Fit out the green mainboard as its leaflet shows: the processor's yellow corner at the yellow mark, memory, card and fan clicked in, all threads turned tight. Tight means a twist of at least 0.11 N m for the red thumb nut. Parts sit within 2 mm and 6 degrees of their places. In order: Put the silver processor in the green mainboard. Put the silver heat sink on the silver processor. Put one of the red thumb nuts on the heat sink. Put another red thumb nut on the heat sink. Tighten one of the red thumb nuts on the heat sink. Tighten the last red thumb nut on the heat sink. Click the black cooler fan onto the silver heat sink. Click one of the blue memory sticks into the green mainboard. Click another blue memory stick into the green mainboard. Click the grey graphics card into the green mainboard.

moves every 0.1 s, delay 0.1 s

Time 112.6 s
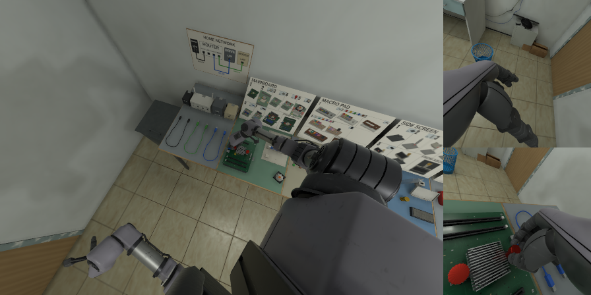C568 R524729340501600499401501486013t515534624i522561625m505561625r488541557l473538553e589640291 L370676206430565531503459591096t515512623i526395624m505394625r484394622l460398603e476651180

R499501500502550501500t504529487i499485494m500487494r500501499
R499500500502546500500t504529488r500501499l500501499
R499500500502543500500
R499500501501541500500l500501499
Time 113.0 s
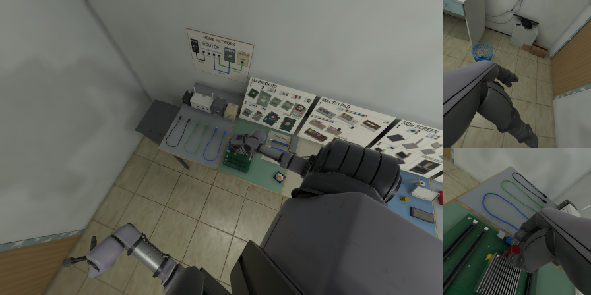C568 R523729340500600499415501553013t515533624i522561625m505561625r488543556l472539551e591644274 L370676206430565531503459591096t515512623i526395624m505394625r484394622l460398603e476651181

R499500501502541500500
R499500501502541500500
R499500501501542500500
R499500501501548499500
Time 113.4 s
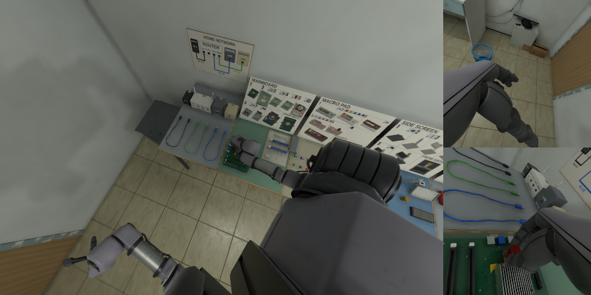C568 R523729340499600499454500589013t515533624i522561625m505561625r488543556l472540551e585647265 L370676206430565531503459591096t515512623i526395624m505394625r484394622l460398603e476651181

R499500502501554499500
R499500502501556499500t504530487
R500500502501555500500
R500500502500555500500
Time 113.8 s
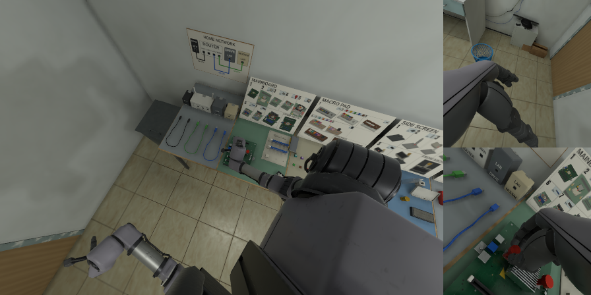C568 R523729340499600500540500592013t514533624i522561625m505561625r488543556l472540551e566651262 L370676206430564531503460591096t515512623i526395624m505394625r484394622l460398603e476651181

R500500502500555499500t505531487
R500500502499555499500
R501500501499556499500
R501500501499556499500
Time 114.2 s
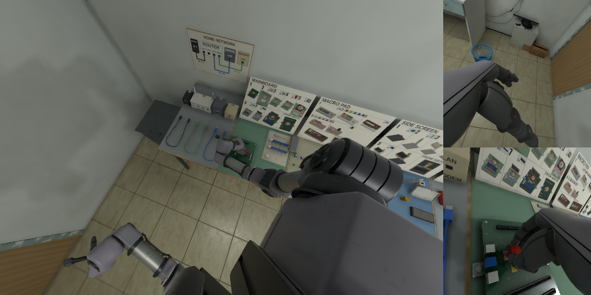C568 R523729341499600501590501544013t514533624i522561625m505561625r488543556l472540551e552651270 L370676206430564531503459591096t515512623i526395624m505394625r484394622l460398603e477651181

R501500501499557499500
R501500501499556500500
R501500501499548500500
R501500500499526500500
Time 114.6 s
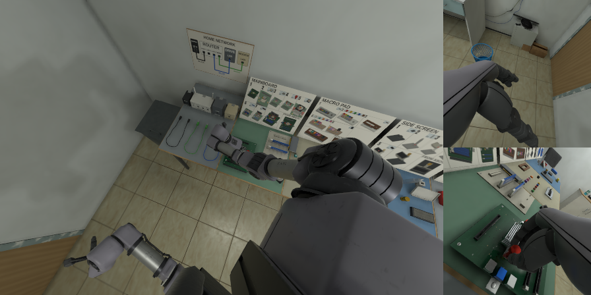C568 R522730346500600501592501460013t514533624i522561625m505561625r488543556l472540551e539646296 L373677208429564529501459591096t515512623i526395624m505394625r484394622l460398603e480651185

R501500500499508500500
hold
hold
R501500500499499500500t503519493i499491497m500492496
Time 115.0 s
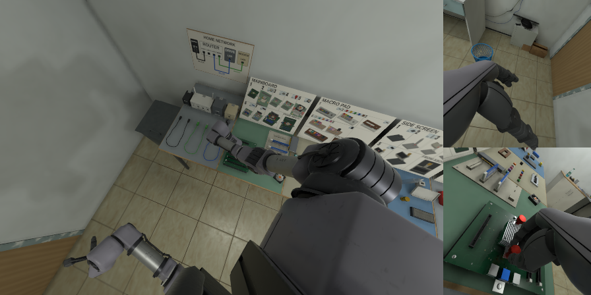C568 R522730346500600501589500454013t514533624i522561625m505561625r488543556l472540551e538645297 L373677208429565529501459591096t515512623i526395624m505394625r484394622l460398603e480651185

Rt501503499i500498499m500498499
R501500500499498500500t500499500i500501500m500501500
R501500500500497500500
R500500500500493500500i500501500m500501500
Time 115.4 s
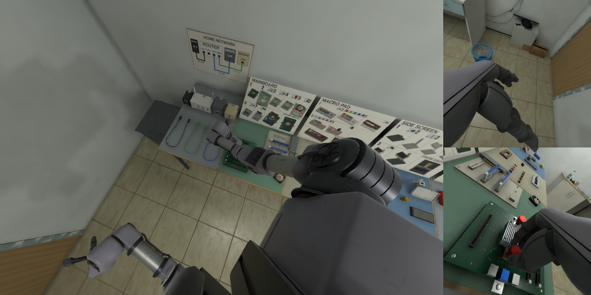C568 R523729341500600500589500454017t514530625i522562625m505562625r488543556l472540551e538645291 L370676206430565531503459591096t515512623i526395624m505394625r484394622l460398603e476651180

R500500500500487500500t500500499i500501500m500501500
R500500500500478500500t500497500i500504500m500504500
R500500499500469500500t500494500i500505500m500506500r500499504l500499503
R499500499500459500500t501495500r500499505l500499504
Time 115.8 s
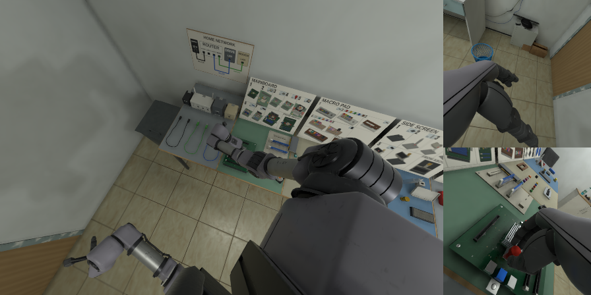C568 R523729341500600500597500478021t514529624i522565625m505565625r488543556l472540551e539646288 L370676206430565531503459591096t515512623i526395624m505394625r484394622l460398603e476651180

R499501499500451501500t501498500i500501500m500501500r500499505l500499504
R500501499500446501500r500499505l500499505
R500500499501445500500t500501500r500499505l500499504
R500500500501444501500r500499504l500499504
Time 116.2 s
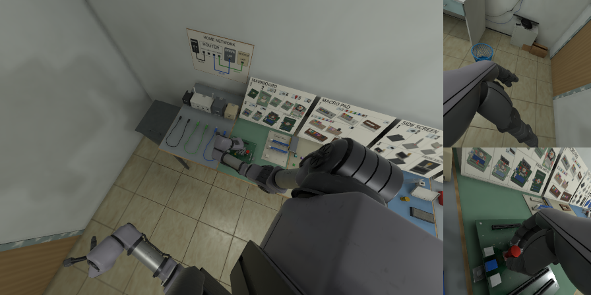C568 R523729341500600499582500557027t515526624i522567625m505568625r489541564l473538557e552651269 L370676206430565531503459591096t515512623i526395624m505394625r484394622l460398603e476651181

R499500500501444501500
R500500499501444501500
R500500499500445501500
R501500500500445501500
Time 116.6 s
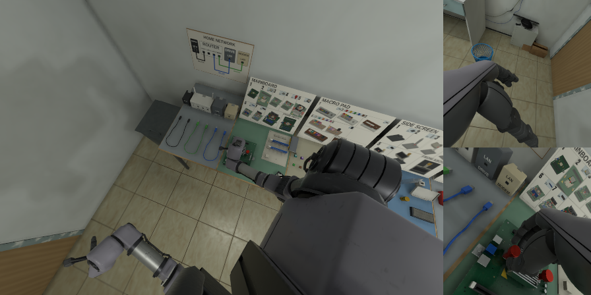C568 R523730340501600499524501597026t515526624i522567625m505567625r489540566l473538560e566651262 L370676206430565531503459591096t515512623i526395624m505394625r484394622l460398603e476651180

R501499500500445502500
R500499500500450502500
R500499501500456502500
R500500501500459502500
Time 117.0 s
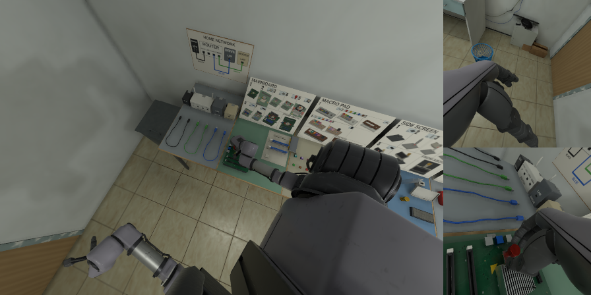C568 R523730340501600500444501583026t515526624i522567625m505567625r489540566l473538560e585647265 L370676206430565531503459591096t515512623i526395624m505394625r484394622l460398603e476651180

R501500501500459501500
R500499501499458501500
R499499501499457501500
R499499501499456501500
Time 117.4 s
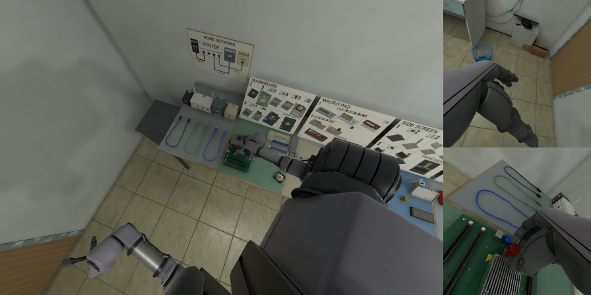C568 R524730340501600500409501542026t515526624i522567625m505567625r489540566l473538560e591644275 L370676206430565531503459591096t515512623i526395624m505394625r484394622l460398603e476651181

R499499500499452501500
R499498501498450501500
R499498501498445501500
R499498501498445500500
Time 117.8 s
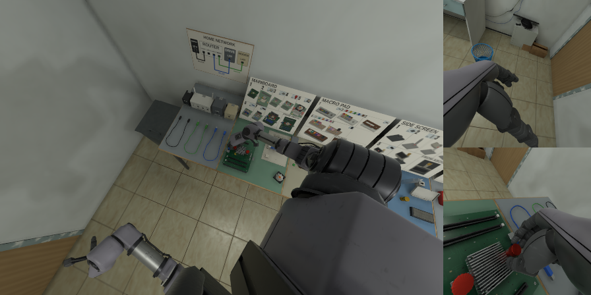C568 R524730340501600501404501471026t515526624i522567625m505567625r489540566l473538560e588640292 L371676206430565531503459591096t515512623i526395624m505394625r484394622l460398603e476651180

R499499501499446500500
R499499500499445500500
R499499500499444500500
R498499500499445499500
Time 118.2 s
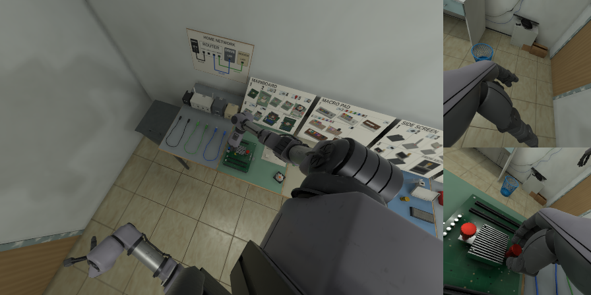C568 R524730341499600501455501410026t515526624i522567625m505567625r489540566l473538560e568642302 L370676206430564531503459591096t515512623i526395624m505394625r484394622l460398603e476651181

R498498500499444499500
R498498500499445498500
R499499500500452498500
R498499499500472499500
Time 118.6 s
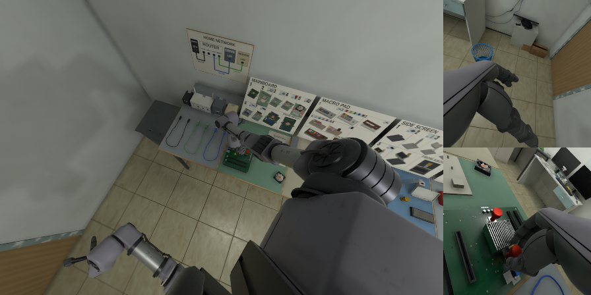C568 R524730341499600500534500406026t515526624i522567625m505567625r489540566l473538560e545641303 L370676206430564531503459591096t515512623i526395624m505394625r484394622l460398603e476651181

hold
R500499501500499499500
hold
hold
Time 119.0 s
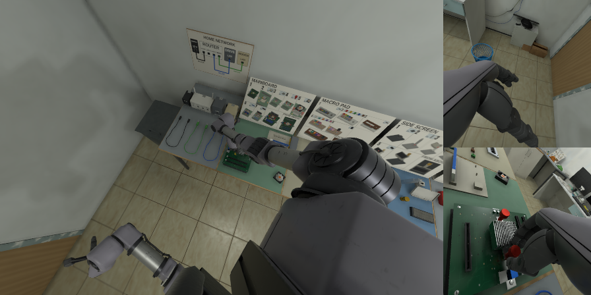C568 R523729341500600500549500413026t515526624i522567625m505567625r489540566l473538560e540641301 L370676206430565531503459591096t515512623i526395624m505394625r484394622l460398603e476651180

Rt500502500i500499500m500498500
R500500500500501500500t500505500i500496500m500495500
R500500500500502500500
R500500500500503500500t500505500i500496500m500495500
R500500500500507500500t500504500i500496500m500495500
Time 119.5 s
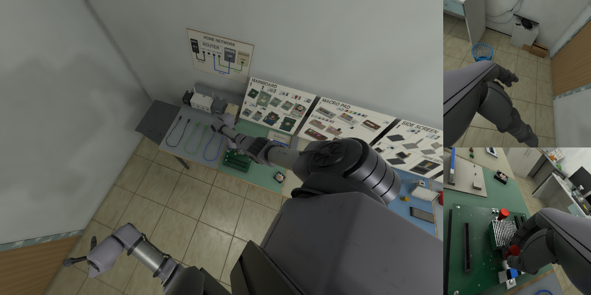C568 R523729341500600500548500412019t515530624i522564625m505564625r489540566l473538560e540641301 L370676206430565531503459591096t515512623i526395624m505394625r484394622l460398603e476651180

R500500500500513500500t500499500i500496500m500501500
R500500500500522500500t501513496i500495498m500494497r500500499l500500499
R500501500500530500500t503526490i499489496m500488494r500500497l500500497
R500501500500541500500t504528489i499488495m500487494
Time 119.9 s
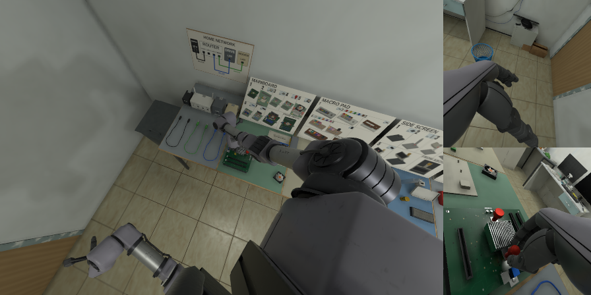C568 R523729341500600500529500404016t514531624i522562625m505562625r489540566l473538559e543641303 L370676206430565531503459591096t515512623i526395624m505394625r484394622l460398603e476651180

R500500500500551500500t504526490r500500497l500500497
R501500499500554501500t504528488i499486495m500486494r500500497l500500498
R500500499500555501500t504531486i499484494m500484493l500500498
R500500499500555501500t504533484m500484492r500500497l500500498
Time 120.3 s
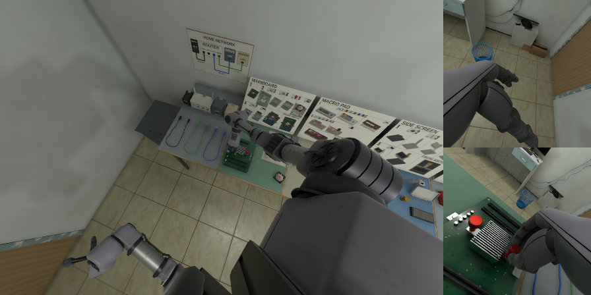C568 R524730341501600500452500412013t515533624i522562625m505561625r489540561l473538555e568642302 L370676206430565531503459591096t515512623i526395624m505394625r484394622l460398603e476651180

R500500499501555501500l500501498
R499500499501556501500r500501497l500501498
R499500499501554501500
R499501500501552500500r500501498l500501498
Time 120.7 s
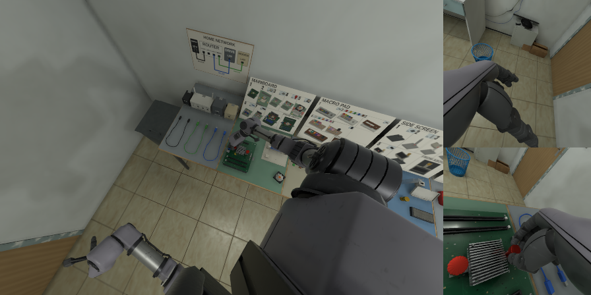C568 R524730340501600500406501467013t515534624i522562625m505561625r489540559l473538553e585641295 L371676206430565531503459591096t515512623i526395624m505394625r484394622l460398603e476651180

R499501500501549500500
R499500500501546501500
R499500501502543500500i499483494r500501499l500501499
R499500501502541500500
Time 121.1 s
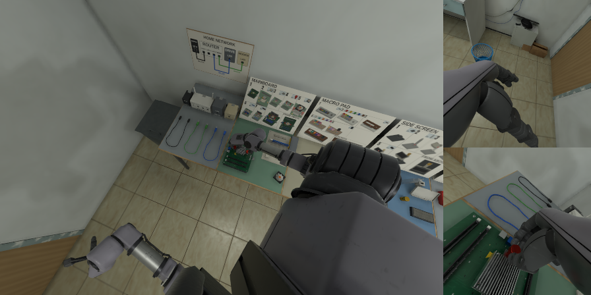C568 R524730340500600498411501546013t515534624i522562625m505561625r488541557l472539551e591644275 L370676206430565531503459591096t515512623i526395624m505394625r484394622l460398603e476651181

R499500501502541500500
R498500501501540499500
R498500501501543499500
R499500502501548499500
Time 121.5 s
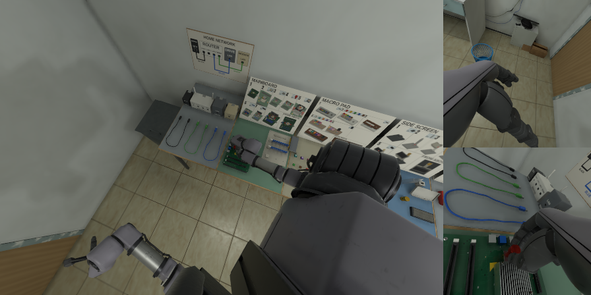C568 R523730340500600499453501588013t514534624i522561625m505561625r488542556l472540551e583648263 L371676206430565531503459591096t515512623i526395624m505394625r484394622l460398603e476651181

R499500502501553499500
R499500502501555499500
R500500502501556498500
R500500502500555498500
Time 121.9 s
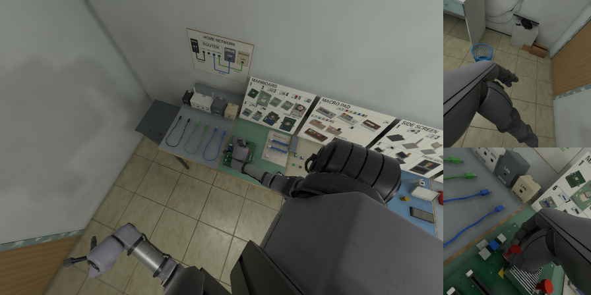C568 R523730340499600499520501598013t514533624i522561625m505561624r488542556l472540551e571651261 L370676206430565531503460591096t515512623i526395624m505394625r484394622l460398603e476651181

R500500502500556498500
R501500502500556499500
R501500501500556499500
R501500501499556499500
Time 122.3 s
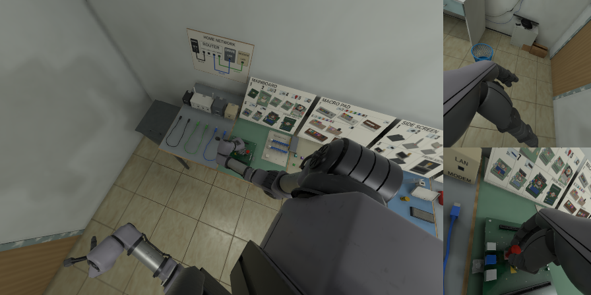C568 R523730341499600500585501553013t514533624i522561625m505561624r488542556l472540551e552651270 L370676206430564531503459591096t515512623i526395624m505394625r484394622l460398603e477651181

R501500501499555499500
R501500501499554499500
R501500500498546499500t507533485r500501500
R501500500498527499500
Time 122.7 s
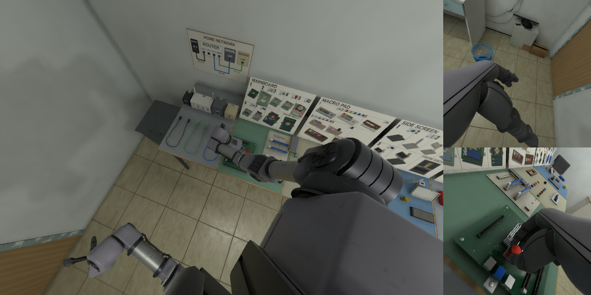C568 R523730341499600501594501465013t514533624i522561625m505561625r488542556l472540551e538645290 L370676206430564531503459591096t515512623i526395624m505394625r484394622l460398603e476651180

hold
hold
hold
R501500500500499500500t503521492i499490496m500491496
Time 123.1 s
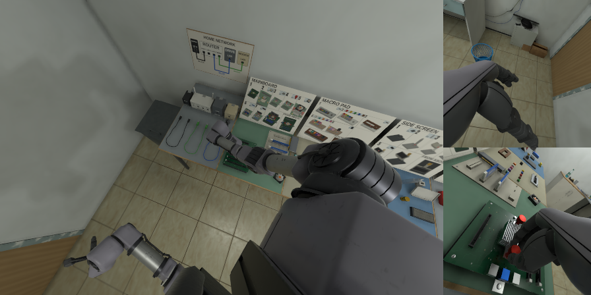C568 R523730341500600500588500452013t515533624i522561625m505561624r488543556l472540551e537645292 L370676206430565531503459591096t515512623i526395624m505394625r484394622l460398603e476651180

Rt500504499i500498499m500498499
R501500500500498500500t500499500i500501500m500501500
R500500500500496500500
R500500500500493500500t500500499i500501500m500501500
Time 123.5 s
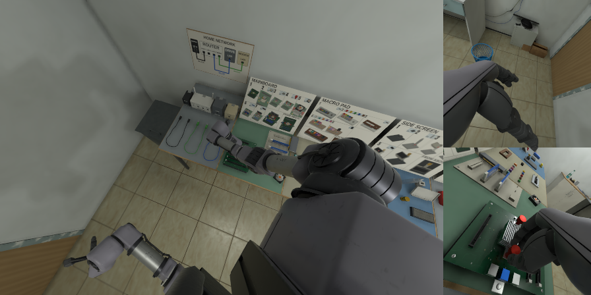C568 R523730341500600500589500454017t515531624i522563625m505562625r488543556l472540551e538645291 L370676206430565531503459591096t515512623i526395624m505394625r484394622l460398603e476651181

R500500500500488500500i500501500m500501500
R500500500500479500500t500497500i500504500m500504500
R500501500500469500500t500495500m500506500r500498504l500499503
R499501499500458500500r500499505l501498505
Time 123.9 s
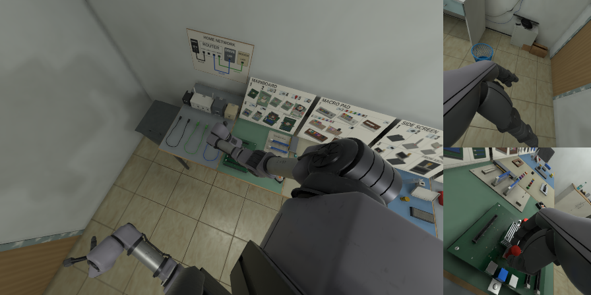C568 R523730341500600500596500471019t515530624i522564625m505564625r488543556l472540551e539646288 L370676206430565531503459591096t515512623i526395624m505394625r484394622l460398603e476651180

R499501499500449500500m500501500r500499505l501498506
R500500499501445500500t500500501r500499505l500499505
R500500499501445501500r500499504l500500504
R500500499501445501500r500499504
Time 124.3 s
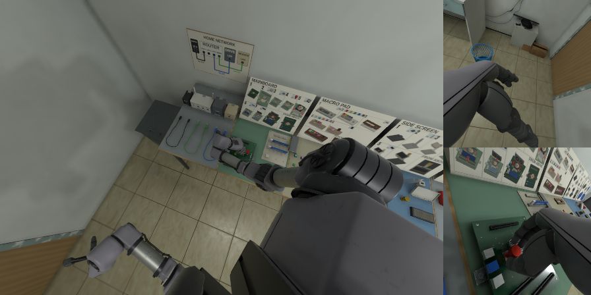C568 R523730341500600499592500540027t515526624i522567625m505568625r488541562l473538557e548651273 L370676206430565531503459591096t515512623i526395624m505394625r484394622l460398603e476651181

R500500499501445501500l500500501
R500500500500445501500
R500500500500444501500
R500500500501444501500
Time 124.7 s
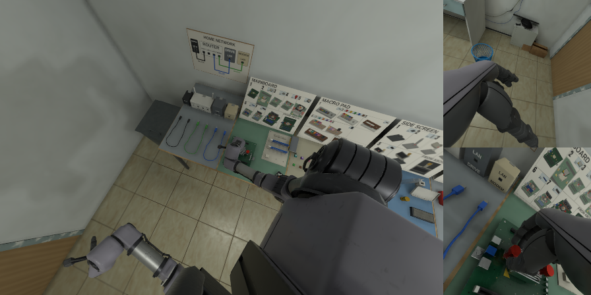C568 R523730340501600499523501597026t515526625i522567625m505567625r489540566l473538559e571651261 L370676206430565531503459591096t515512623i526395624m505394625r484394622l460398603e476651180

R501500499500446501500
R501499500500450501500
R501499501500455502500
R501500501500458501500
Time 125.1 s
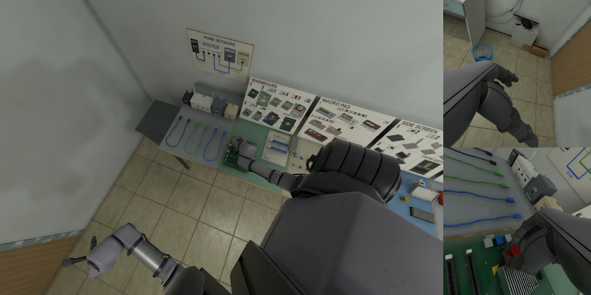C568 R523730340501600500449501586026t515527625i522567625m505567625r489540566l473538559e585647265 L370676206430565531503459591096t515512623i526395624m505394625r484394622l460398603e476651180

R501500501499460501500
R500500500499460501500
R500500500499457501500
R500500500499455500500
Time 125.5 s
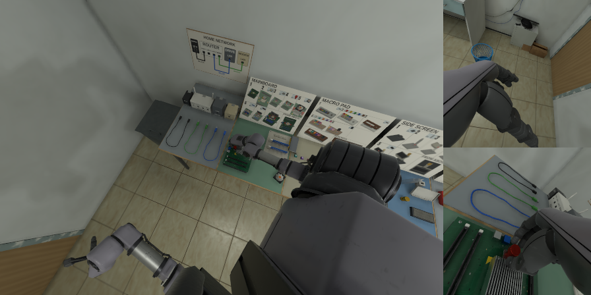C568 R524730340501600501410501543025t516527625i522567625m505567625r489540566l473538559e592643278 L371676206430565531503459591096t515512623i526395624m505394625r484394622l460398603e476651181

R500500501499452501500
R500500501498449501500t499498499
R500499501498446501500
R499499501498445501500
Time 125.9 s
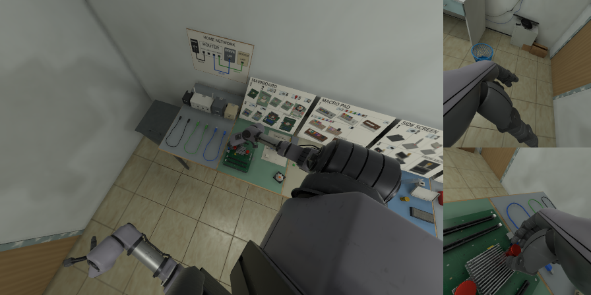C568 R524730340501600501402501481025t516528624i522567625m505567625r489540566l473538559e588641291 L371676206430565531503459591096t515512623i526395624m505394625r484394622l460398603e476651180

R499499501499444500500t499499500
R499499501499444500500t500500501
R499499500499445499500
R498498500499444499500
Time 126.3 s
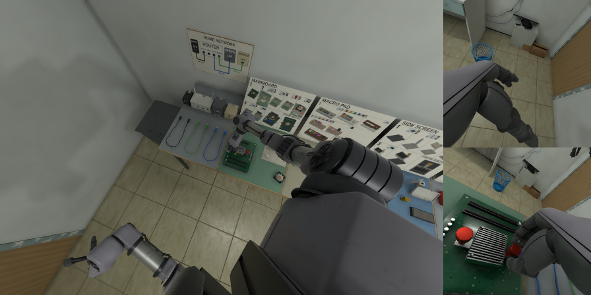C568 R524730341500600502446501416027t515526624i522567625m505567625r489540566l473538559e568642302 L370676206430564531503459591096t515512623i526395624m505394625r484394622l460398603e476651181

R498499500499444499500
R499499500499445498500
R499499499499452498500
R499499499500472499500
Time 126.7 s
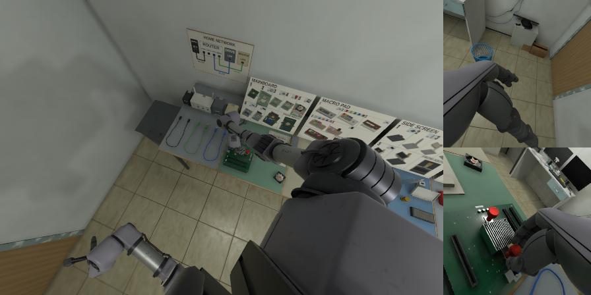C568 R523730346499600500528501404026t515526625i522567625m505567625r489540566l473538559e545641309 L373677208429564529501459591096t515512623i526395624m505394625r484394622l460398603e480651185

R500499500500491499500
hold
hold
hold
